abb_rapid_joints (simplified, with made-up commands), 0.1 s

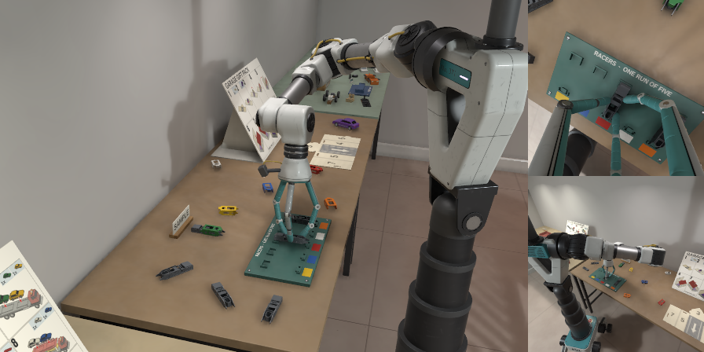R joints 42 74 -68 127 -111 68 -10, 310 -215 31, 3 18 -98, -47 -87 -18, 29, tips 0 -18 199, 19 11 199, -20 11 199. Torso joints 388. Base. Camera 641 972 746, -19 -89 -41, -98 19 3
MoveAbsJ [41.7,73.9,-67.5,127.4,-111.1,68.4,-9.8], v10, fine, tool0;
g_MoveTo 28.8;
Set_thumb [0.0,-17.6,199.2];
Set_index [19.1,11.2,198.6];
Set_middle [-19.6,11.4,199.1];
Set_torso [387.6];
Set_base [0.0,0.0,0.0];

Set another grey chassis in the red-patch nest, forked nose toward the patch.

MoveAbsJ [43.5,73.5,-70.2,129.0,-115.0,68.6,-6.9], v150, fine, tool0;
g_MoveTo 14.2;
Set_thumb [0.0,-3.6,195.1];
Set_index [13.8,1.9,195.9];
Set_middle [-13.9,2.0,196.3];
Set_base [0.0,-0.1,0.0];
